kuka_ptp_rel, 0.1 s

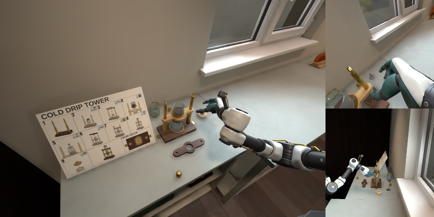R joints 14 35 115 -21 -95 127, 481 -508 163, 75 -28 -60, -36 -93 0, 42, tips 15 5 125, 15 82 126, 6 44 74, -10 40 66, -21 39 60. Torso joints 260. Base. Camera 535 63 662, 19 -70 -69, -96 -27 1

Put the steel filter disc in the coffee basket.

PTP_REL {A1 1.37, A2 2.29, A3 -3.90, A4 3.06, A5 4.36, A6 -0.42}
GRIP(28.3)
SET_thumb({thumb_x 0.0, thumb_y 2.2, thumb_z 0.1})
SET_index({index_x 0.0, index_y -3.6, index_z 0.0})
